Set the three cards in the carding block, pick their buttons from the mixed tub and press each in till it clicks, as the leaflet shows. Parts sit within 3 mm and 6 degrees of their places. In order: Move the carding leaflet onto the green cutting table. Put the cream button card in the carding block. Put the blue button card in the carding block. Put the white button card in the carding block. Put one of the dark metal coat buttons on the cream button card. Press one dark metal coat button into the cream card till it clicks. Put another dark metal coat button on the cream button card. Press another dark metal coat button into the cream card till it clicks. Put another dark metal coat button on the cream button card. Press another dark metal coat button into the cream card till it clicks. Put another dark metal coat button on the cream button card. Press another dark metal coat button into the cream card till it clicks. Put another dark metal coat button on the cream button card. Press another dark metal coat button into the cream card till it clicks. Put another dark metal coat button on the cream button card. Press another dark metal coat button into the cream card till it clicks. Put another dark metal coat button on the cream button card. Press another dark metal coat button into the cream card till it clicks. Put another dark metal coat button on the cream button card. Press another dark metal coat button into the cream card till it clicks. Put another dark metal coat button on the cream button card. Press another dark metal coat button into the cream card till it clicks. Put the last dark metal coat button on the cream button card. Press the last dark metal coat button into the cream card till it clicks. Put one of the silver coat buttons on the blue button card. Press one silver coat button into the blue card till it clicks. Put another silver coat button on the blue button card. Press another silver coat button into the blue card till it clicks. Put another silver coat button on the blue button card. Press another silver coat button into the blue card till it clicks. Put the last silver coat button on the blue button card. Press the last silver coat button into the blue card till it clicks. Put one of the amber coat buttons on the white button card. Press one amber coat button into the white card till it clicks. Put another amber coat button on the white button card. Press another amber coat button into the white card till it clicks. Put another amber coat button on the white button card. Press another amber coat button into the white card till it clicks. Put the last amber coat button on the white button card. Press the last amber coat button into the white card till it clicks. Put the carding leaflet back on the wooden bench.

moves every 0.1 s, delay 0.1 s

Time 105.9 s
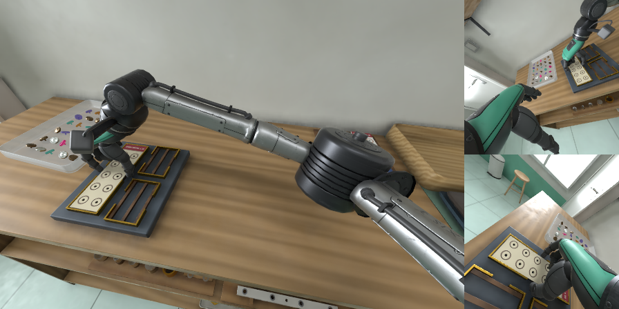C543 R437580321498600501401498516040t515510624i515587625m506543569r491541560l479540555e541546295 L398539269500600499509499400096t515512623i521394624m504394625r487393622l472396602e380560204 E494526

Rt500490500m500500504r499500503l500498503
Rt500496500m500500503l500499503
Rt500501500m500500502r500500502l500500502
Rt500503500r500500502
hold
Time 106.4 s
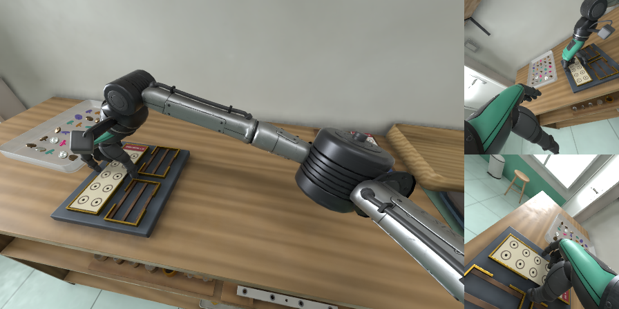C543 R437580321498600501401498516051t515501624i515591625m506543574r490541565l478539559e541546295 L398539269500600499509499400096t515512623i521394624m504394625r487393622l472396602e380560204 E494526

Rr500499501l501500501
Rr500499501
R500498500
R500494500e501494502
R502489500e504488503
R507485500e508486504
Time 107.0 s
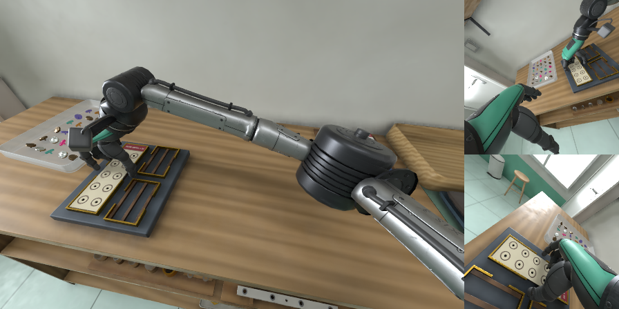C543 R437578321498600501401498516050t515502624i515591625m506543574r490540566l479539560e541545295 L398539269500600499509499400096t515512623i521394624m504394625r487393622l472396602e380560204 E494526

R517484501e517490504
R532487502e530497505
R547492503e544503504
R559497504e553511501
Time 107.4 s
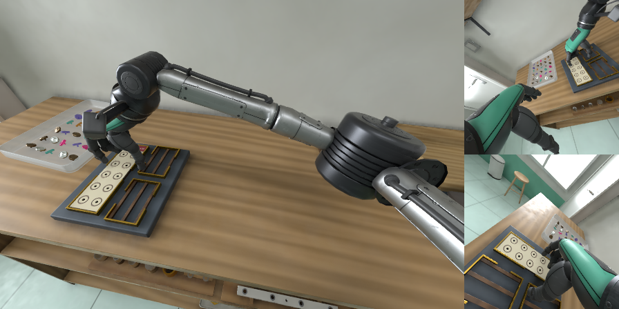C543 R446573321498600501401498516050t515502624i515591625m506543574r490540566l479539560e549541297 L398539269500600499509499400096t515512623i521394624m504394625r487393622l472396602e381560204 E494526

R565500504
R567502504
R568501504
R568502504499500499500
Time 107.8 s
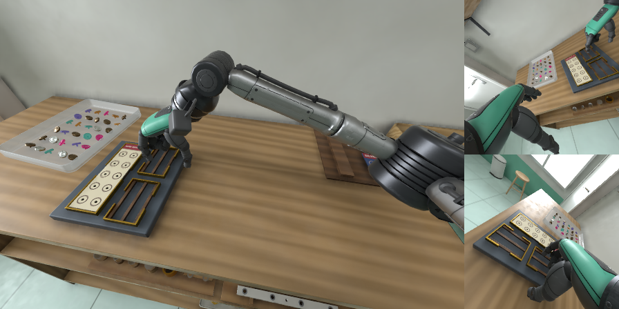C543 R472573323498600501401497517050t515502624i515591625m506543574r490540566l479539560e571545296 L398538269500600499509499400096t515512623i521394624m504394625r487393622l472396602e380560204 E494526

R568501504e554501478
R568501504e552499474
R568501504e549498471
R568502504e545498468
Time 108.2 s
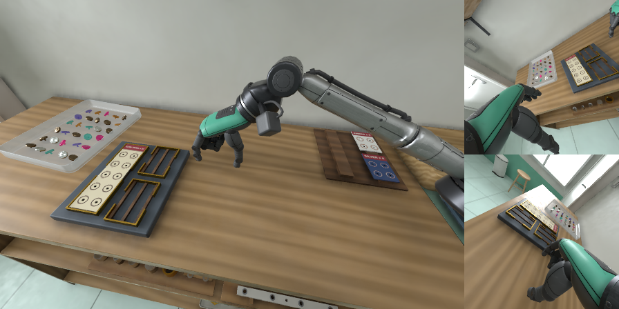C543 R499573325498600501401498517050t515502624i515591625m506543574r490540566l479539560e594547287 L398539269500600499509499400096t515512623i521394624m504394625r487393622l472396602e380560204 E494526

R568501505e541496466
R568501505499500499500e537494465
R568502504e533492465
R568502504
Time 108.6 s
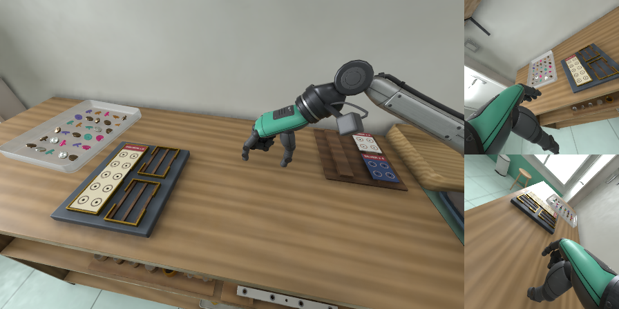C543 R526574327498600501401498517050t515502624i515591625m506543574r490540566l479539560e611546273 L398539269500600499509499400096t515512623i521394624m504394625r487393622l472396602e380560204 E494526

R568501505
R568501505
R568501504
R567501504
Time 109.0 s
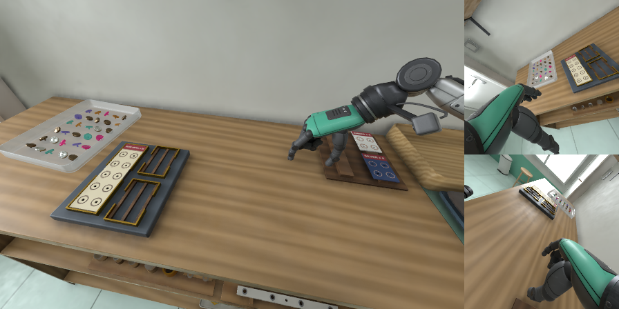C543 R554574329498600500401498517050t515502624i515591625m506543574r490540566l479539560e622542259 L398539269500600499509499400096t515512623i521394624m504394625r487393622l472396602e380560204 E494526

R567501505
R567501505
R564501504
R559501503500501499500
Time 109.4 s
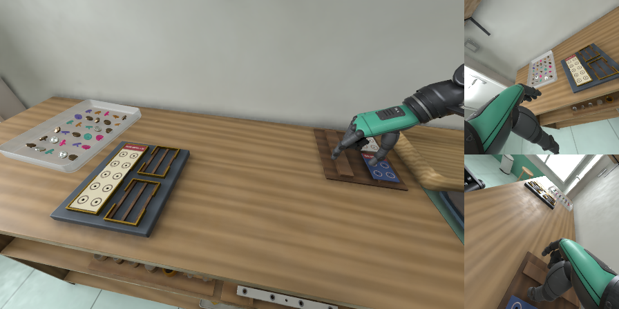C543 R581575330498600500401498517050t515502624i515591625m506543574r490540566l479539560e626538250 L398539269500600499509499400096t515512623i521394624m504394625r487393622l472396602e380560204 E494526

R548501503
R534500502
R519500501
R508500501
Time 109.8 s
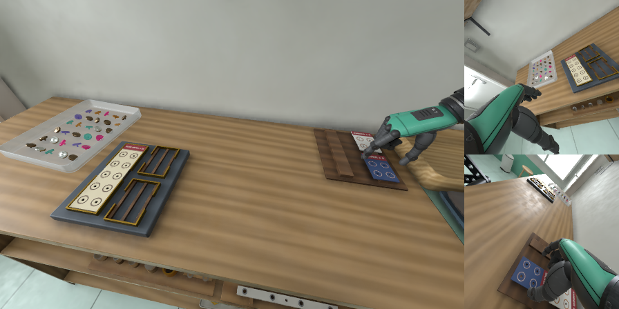C543 R599575331498600500402498518050t515502624i515591625m506543574r490540566l479539560e627537248 L398539269500600499509499400096t515512623i521394624m504394625r487393622l472396602e380560204 E494526

hold
hold
hold
hold
R499504500
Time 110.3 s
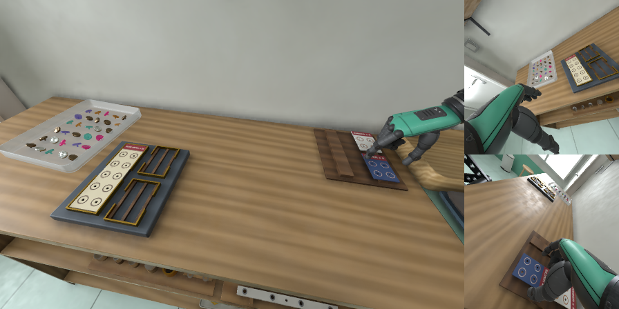C543 R600575332499600500402499518050t515502624i515591625m506543574r490540566l479539560e627538249 L398539269500600499509499400096t515512623i521394624m504394625r487393622l472396602e380560204 E494526

R499509501499499500500
R500514501
R500515501
R500513501
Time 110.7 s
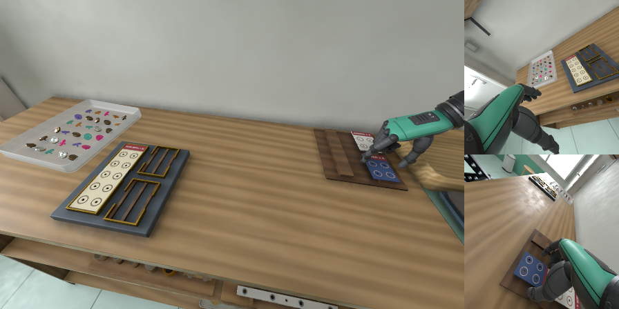C543 R600579332499600499401499517050t515502624i515591625m506543574r490540566l479539560e627538249 L398539269500600499509499400096t515512623i521394624m504394625r487393622l472396602e380560204 E494526

R500509500
R500505500
hold
hold
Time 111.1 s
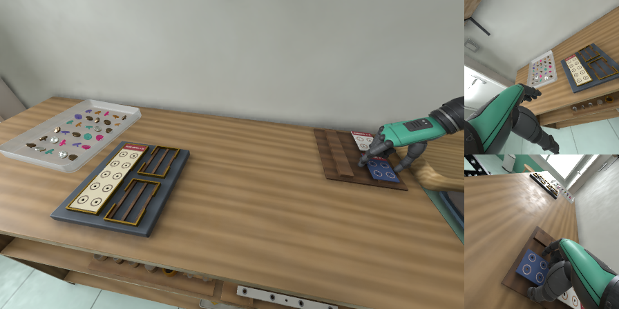C543 R600583332499600499401499517050t515502624i515591625m506543574r490540566l479539560e627539249 L398539269500600499509499400096t515512623i521394624m504394625r487393622l472396602e380560204 E494526

hold
Rt500507500i500494500
Rt500512500i500489500
Rt500505500i500496500l500500499
Rt500505500i500496500m500500498r500500498l500500498
Rt500503500i500496500m500500501r500500501l500500499
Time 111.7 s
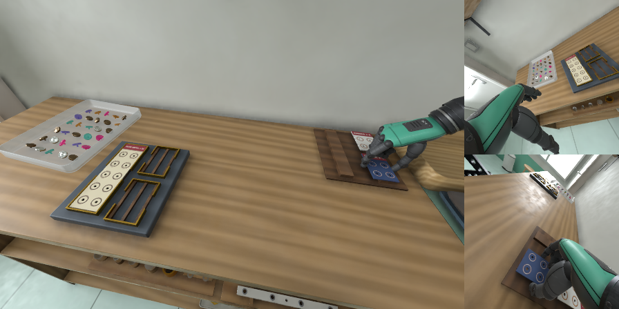C543 R600583332499600499401499517037t515511624i515583625m506543574r490540566l479539560e627539249 L398539269500600499509499400096t515512623i521394624m504394625r487393622l472396602e380560204 E494526

Rt500502500i500496500m500501500r500501500
Rt500503500i500496500m500500498r500501498l500500499
Rt500504500i500495500r500500497l500501498
Rm500500497r500500497
Rt500505500m500500497r500500497l500501498
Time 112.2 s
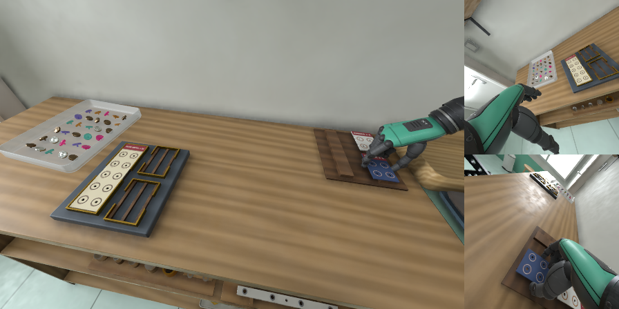C543 R600583332499600499401499517036t515511624i515581625m506544572r490541564l479539558e627539249 L398539269500600499509499400096t515512623i521394624m504394625r487393622l472396602e380560204 E494526

hold
hold
R500495500
R500490500e500496501
R496484500e500495502
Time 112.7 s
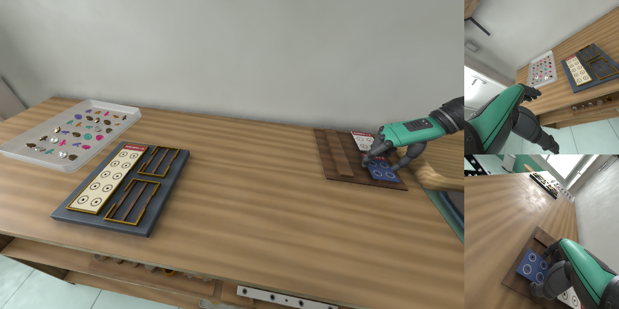C543 R600582332499600499401499517036t515512624i515581626m506544569r490541561l478540556e627539249 L398539269500600499509499400096t515512623i521394624m504394625r487393622l472396602e380560204 E494526

R489481499e500495501
R472484499
R456489500
R443496499499500501500
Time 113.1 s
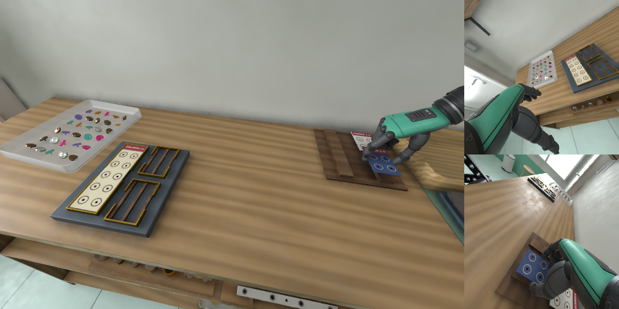C543 R595576332499600499401499517036t515512624i515581626m506544569r490541561l478540556e627538250 L398539269500600499509499400096t515512623i521394624m504394625r487393622l472396602e380560204 E494526

R437499499
R434500499
R434499499500499502500
R435499499e487507524
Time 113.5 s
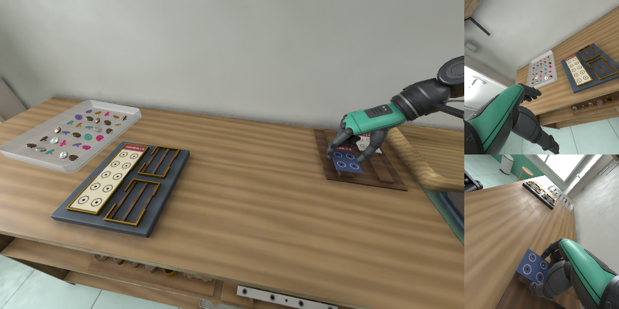C543 R570575332498600498401499517036t515512624i515581626m506544569r490541561l478540556e624541255 L398539269500600499509499400096t515512623i521394624m504394625r487393622l472396602e380560204 E494526

R435499499500500502500
R435499499
R434499499499500501500
R434499499
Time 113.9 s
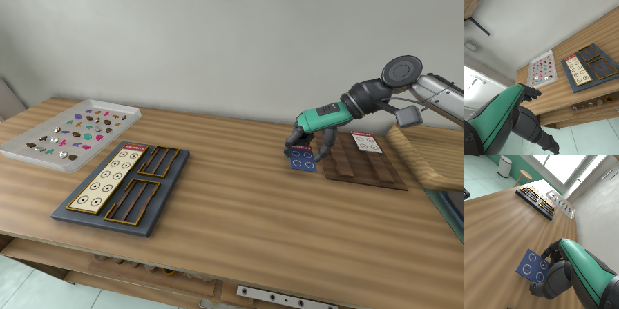C543 R543575331497600498401497516036t515512624i515581626m506544569r490541561l478540556e618544266 L398539269500600499509499400096t515512623i521394624m504394625r487393622l472396602e380560204 E494526

R435499500500500502500e470506532
R435499499e468503530
R435500499500500502500e464503530
R435499499e459503529
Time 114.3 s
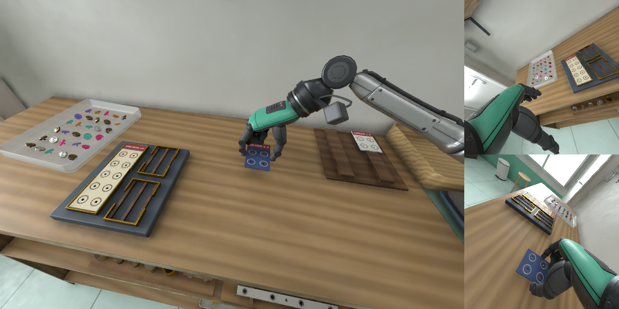C543 R517574331496600497401496516036t515512624i515581626m506544569r490541561l478540556e605547279 L398539269500600499509499400096t515512623i521394624m504394625r487393622l472396602e380560204 E494526

R435500500500500501500e456502527
R435499500500500501500e453500524
R435500500500500502500e451499521
R435499500e449497518
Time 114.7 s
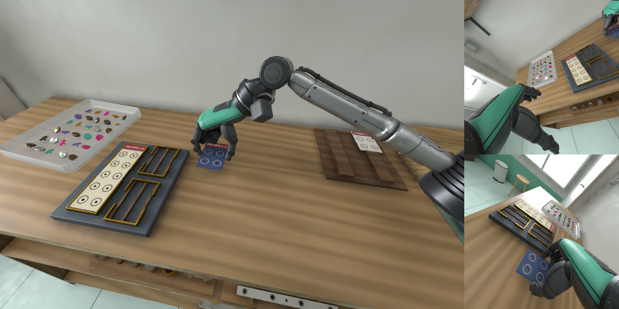C543 R490574331495600495401495516036t515512624i515581626m506544569r490541561l478540556e587548291 L398539269500600499509499400096t515512623i521394624m504394625r487393622l472396602e380560204 E494526

R437500500e448497514
R446502500500500501500e455498508
R460506500e466499504
R478507500
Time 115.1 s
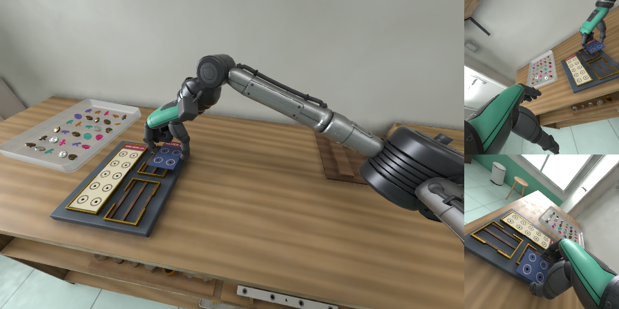C543 R464574330494600495401494515036t515512624i515581626m506544569r490541561l478540556e566546296 L398539269500600499509499400096t515512623i521394624m504394625r487393622l472396602e380560204 E494526

R492507501501501501500
hold
hold
hold
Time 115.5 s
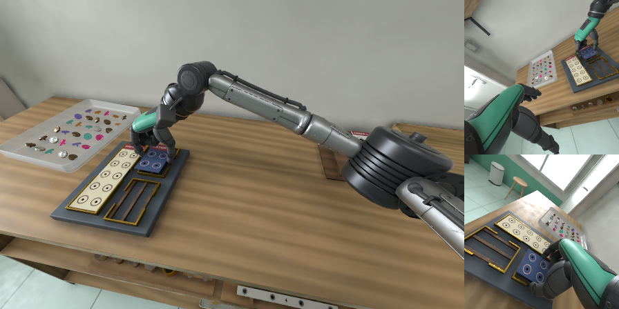C543 R458577330493600495402494516036t515512624i515581626m506544569r490541561l478540556e561547297 L398539269500600499509499400096t515512623i521394624m504394625r487393622l472396602e380560204 E494526

R500500500
hold
R500502501499500501500
R500504501497499501500
R501504501
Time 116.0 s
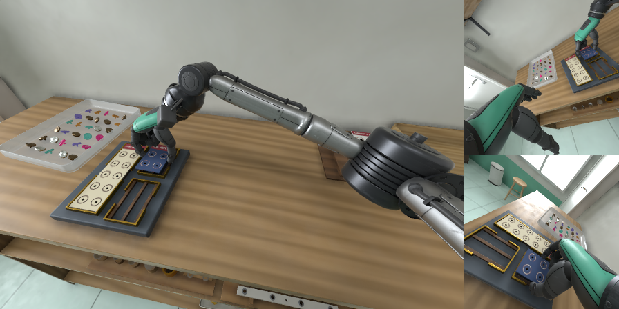C543 R458577330492600495402493516036t515512624i515581626m506544569r490541561l478540556e561547297 L398539269500600499509499400096t515512623i521394624m504394625r487393622l472396602e380560204 E494526

R501503501
R503502502
R505501503500500499500
R504501503500500497500
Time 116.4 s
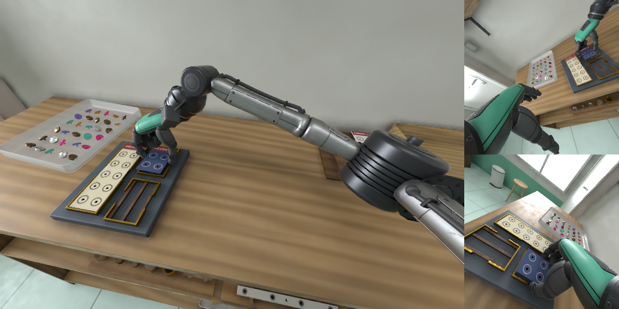C543 R459579331492599493401493515036t515512624i515581626m506544569r490541561l478540556e561548297 L398539269500600499509499400096t515512623i521394624m504394625r487393622l472396602e380560204 E494526

R501501501501500495500
R499501500502500495500
R499501499503500497500
R499500499
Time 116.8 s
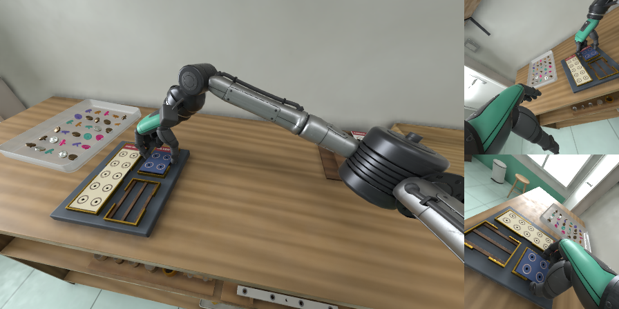C543 R460579332497600494401498515036t515512624i515581626m506544569r490541561l478540556e560546297 L398539269500600499509499400096t515512623i521394624m504394625r487393622l472396602e380560204 E494526

hold
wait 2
Rt500502500i500498500
Rt501500500i500499500
Rt500499500i500501500
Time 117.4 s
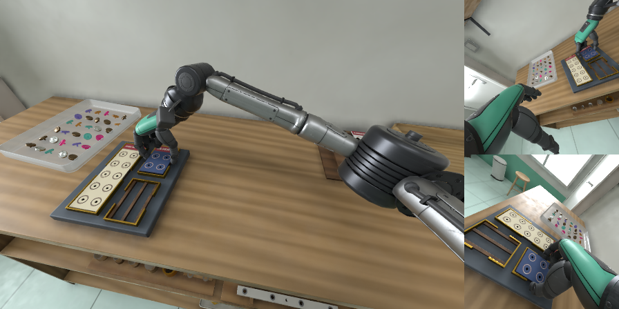C543 R459579331498600495401499515036t515512624i515582626m506544569r490541561l478540556e559546297 L398539269500600499509499400096t515512623i521394624m504394625r487393622l472396602e380560204 E494526

Rt500498500i500502500
Rt500498500i500503500
Rt500497500i500503500
Rt500493500i500507500m500500502r500500502l500500501
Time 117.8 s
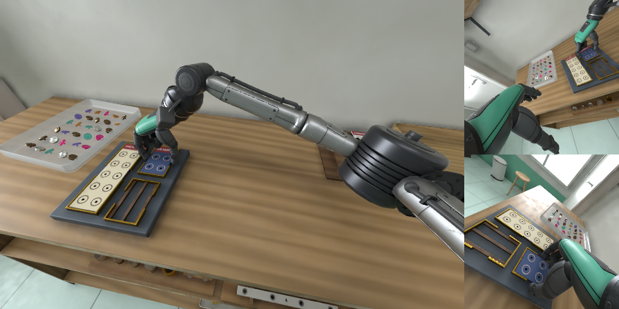C543 R459579331498600495401499515039t515510624i515584626m506544569r490541561l478540556e559546297 L398539269500600499509499400096t515512623i521394624m504394625r487393622l472396602e380560204 E494526

Rm500500504l500500502
Rm500500504r500499503
Rm500500503r500500502l500500502
Rr500500502
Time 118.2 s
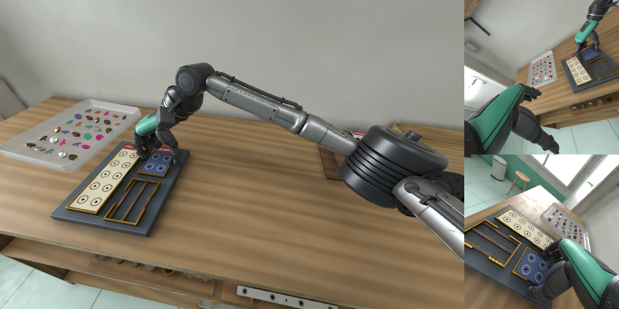C543 R459579331498600495401499515049t516503625i514590626m506543573r490540564l478540558e559546297 L398539269500600499509499400096t515512623i521394624m504394625r487393622l472396602e380560204 E494526

Rm500500501r500500502
Rl501499501
Rl501499501
hold
R500498500
R500495500
R502490500501500500500
R506485501
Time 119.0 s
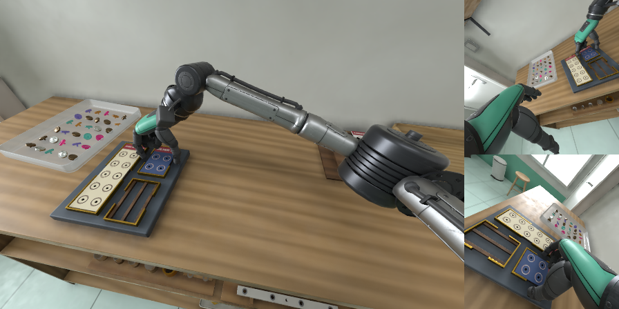C543 R459579331498600495401499515049t515503624i514590626m506543574r490540566l479539559e559546297 L398539269500600499509499400096t515512623i521394624m504394625r487393622l472396602e380560204 E494526

R517484503
R530486505501500499500
R545492507502500499500e537498496
R557496510502500500500e546500492
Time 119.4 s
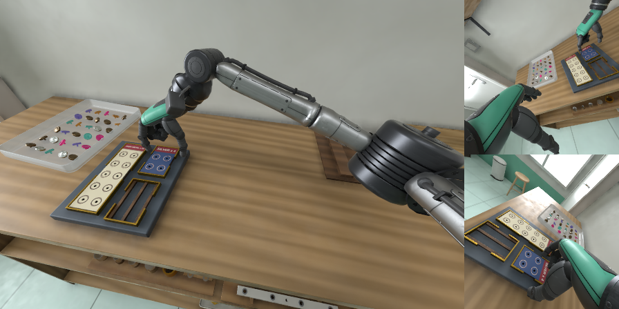C543 R466573333499600497401499515049t515503624i514590626m506543574r490540566l479539559e565544297 L398539269500600499509499400096t515512623i521394624m504394625r487393622l472396602e380560204 E494526

R564500511502500500500e550503487
R566501511502500499500e548503484
R566502511502500499500e545502481
R566501512503500499500
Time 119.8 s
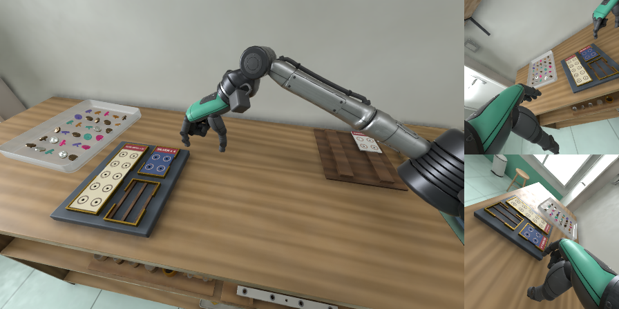C543 R490573337499600501401499516049t515503624i514590626m506543574r490540566l479539559e584545292 L398539269500600499509499400096t515512623i521394624m504394625r487393622l472396602e380560204 E494526

R566501511503500499500
R565501511502500499500
R565501512502500499500
R565501512502500499500e530496476
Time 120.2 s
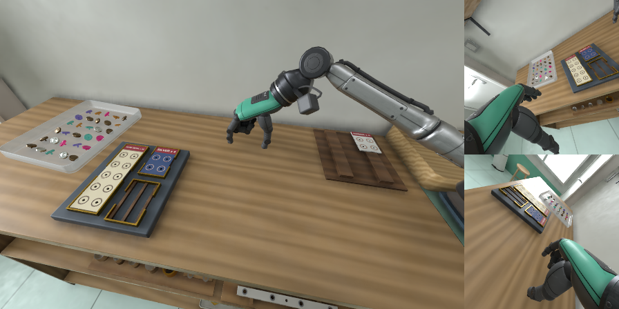C543 R517573342499600505401498516049t515503624i514590626m506543574r490540566l479539559e600546283 L398539269500600499509499400096t515512623i521394624m504394625r487393622l472396602e380560204 E494526

R566501511502501499500e527494477
R566501511502501499500e523495478
R565501511503500499500e519496480
R565501512503500499500e515495483
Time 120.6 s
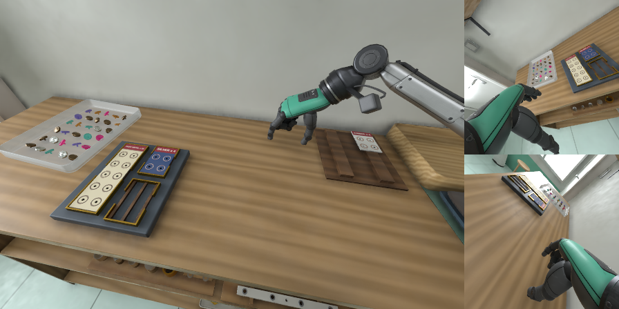C543 R544574347500600508401499517049t515503624i514590626m506543574r490540566l479539559e612544273 L398539269500600499509499400096t515512623i521394624m504394625r487393622l472396602e380560204 E494526

R565501512502500499500
R565501511502500499500
R565501511503500499500
R566501511503501499500
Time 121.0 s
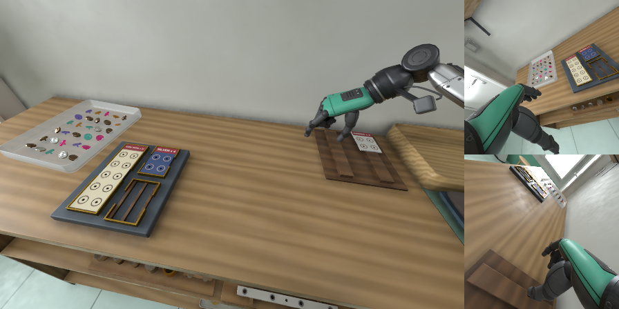C543 R571574352500599512401498516049t515503624i514590626m506543574r490540566l479539559e617543267 L398539269500600499509499400096t515512623i521394624m504394625r487393622l472396602e380560204 E494526

R562501511503501499500
R557501510
R546500509502500498500e495494508
R532500506e496493507
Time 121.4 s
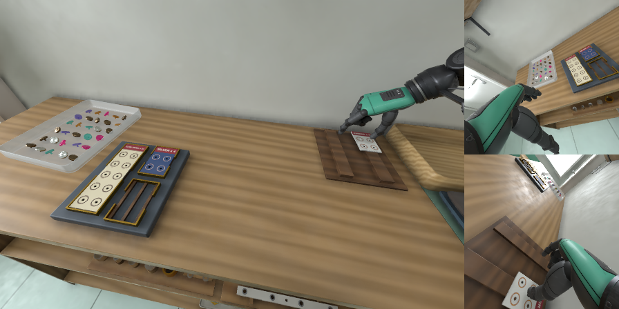C543 R596575357501599516401498517049t515503624i514590626m506543574r490540566l479539559e617542267 L398539269500600499509499400096t515512623i521394624m504394625r487393622l472396602e380560204 E494526

R518499503
R507499501
hold
hold
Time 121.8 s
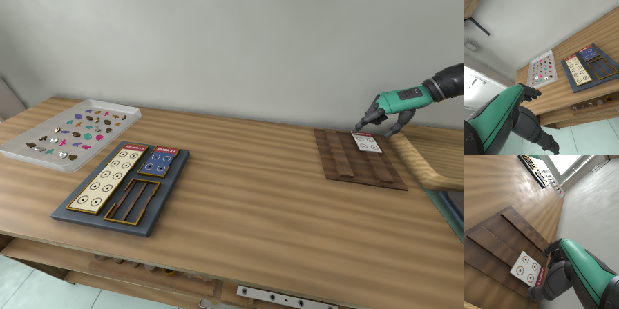C543 R605574358502599517401499517049t515503624i514590626m506543574r490540566l479539559e616540269 L398539269500600499509499400096t515512623i521394624m504394625r487393622l472396602e380560204 E494526

hold
R500500500
R500500501
hold
R500500501
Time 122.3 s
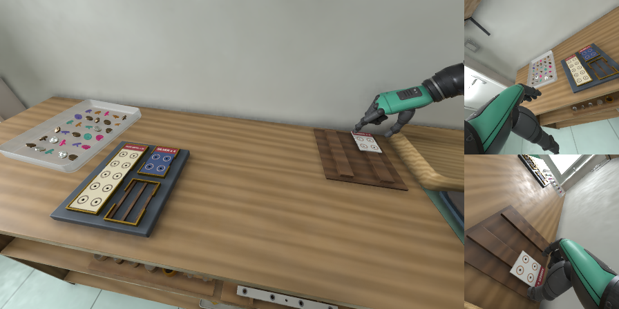C543 R605575358502599517401500517049t515503624i514590626m506543574r490540566l479539559e616540269 L398539269500600499509499400096t515512623i521394624m504394625r487393622l472396602e380560204 E494526

hold
hold
hold
R500504499
R500510499500500501500
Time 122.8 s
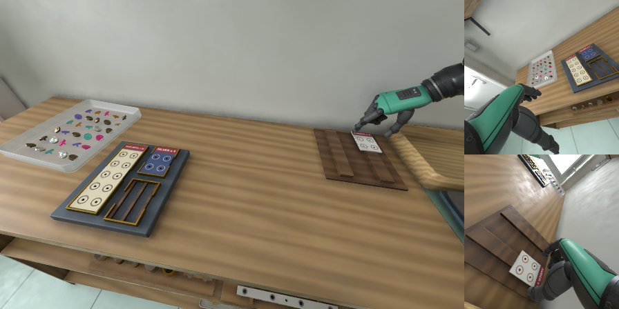C543 R605575359502599517401500517049t515503624i514590626m506543574r490540566l479539559e615540270 L398539269500600499509499400096t515512623i521394624m504394625r487393622l472396602e380560204 E494526

R500515499
R500516499
R499513499
R500510500
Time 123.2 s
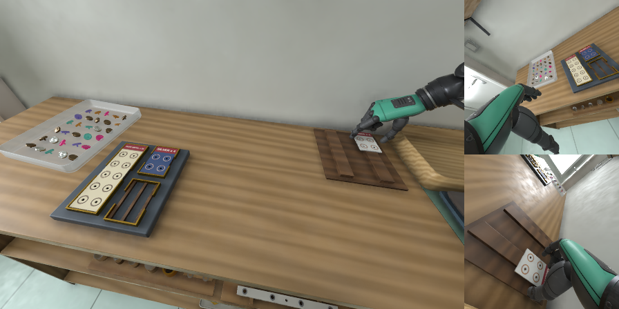C543 R605581358502599517401499517049t515503624i514590626m506543574r490540566l479539559e616542269 L398539269500600499509499400096t515512623i521394624m504394625r487393622l472396602e380560204 E494526

R500505500
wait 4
Rt500502500i501499500
Rt500508500i501493500
Rt499511500i500489500
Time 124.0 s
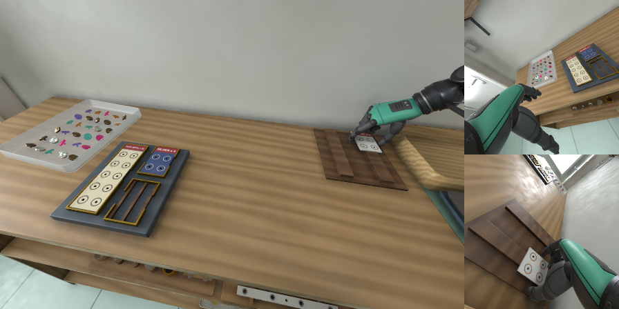C543 R605583358502599517401499517048t515504624i515590626m506543574r490540566l479539559e616543269 L398539269500600499509499400096t515512623i521394624m504394625r487393622l472396602e380560204 E494526

Rt500503500i500498500
Rt500504500i500497500m500500498r500500498l500500498
Rt500501500i500498500m501500500r499500500l500499500
Rt500503500i500494500m500500498r500501498l500500499
Rt500503500m500500497r500501498l500501498
Rr500500497l501501498
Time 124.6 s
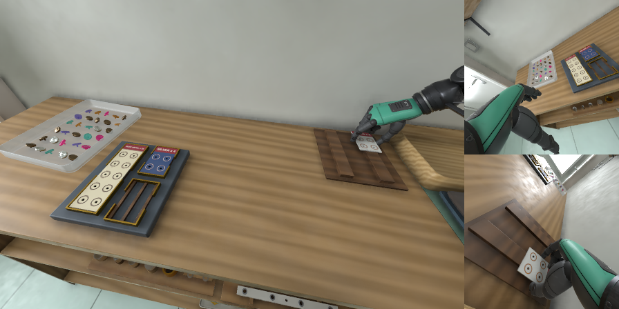C543 R605583358502599517401499517037t515511625i515582626m507543573r490540565l479539559e616543269 L398539269500600499509499400096t515512623i521394624m504394625r487393622l472396602e380560204 E494526

Rt500505500m500500497r500500497l501501498
Rl500500498
R500499500r500501498
R500495500i500496499m500500499
R499490499
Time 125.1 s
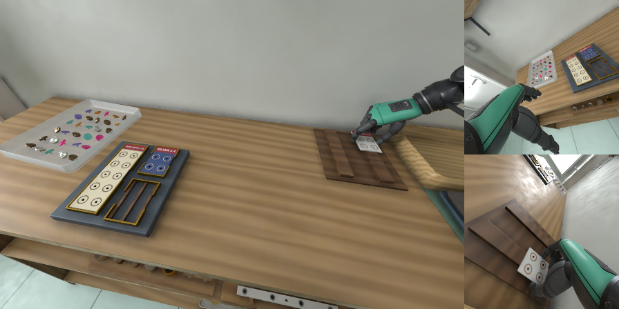C543 R605583358502599517401499517036t515512625i515581626m506544569r490541561l478540555e616543269 L398539269500600499509499400096t515512623i521394624m504394625r487393622l472396602e380560204 E494526

R495484498
R488481495
R471484490
R455490483500500501500
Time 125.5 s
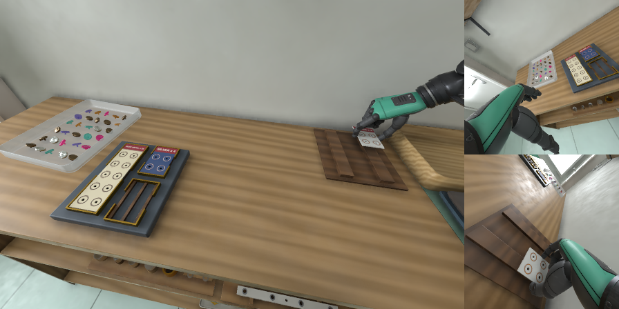C543 R603577357502599517401499517036t515512625i515581625m506544568r490541561l478540555e617541268 L398539269500600499509499400096t515512623i521394624m504394625r487393622l472396602e380560204 E494526

R443496479
R439498477e510498484
R436499476499500502500e507497489
R436499476
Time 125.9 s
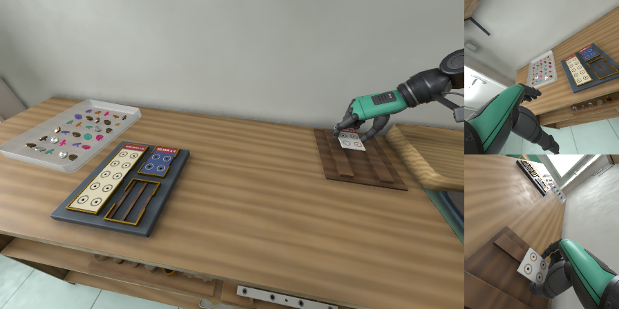C543 R582575350501599517401499517036t515512625i515581625m506544568r490541561l478540555e621542261 L398539269500600499509499400096t515512623i521394624m504394625r487393622l472396602e380560204 E494526

R436500476
R436500476
R436499476499499502500
R436499476
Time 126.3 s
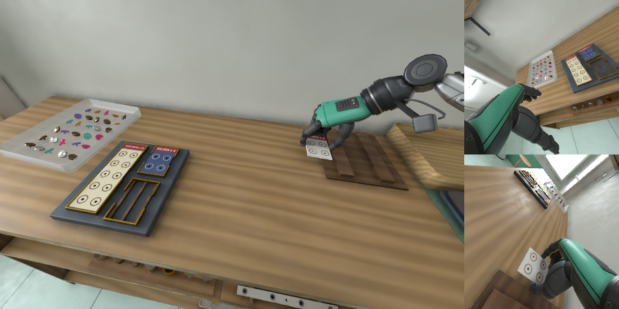C543 R556574340500599516402498517036t515512625i515581625m506544568r490541561l478540555e621542260 L398538269500600499509499400096t515512623i521394624m504394625r487393622l472396602e380560204 E494526

R436499476e488504518
R436499477500500502500e484504521
R437499477e480505525
R437500476499500502500e475507528
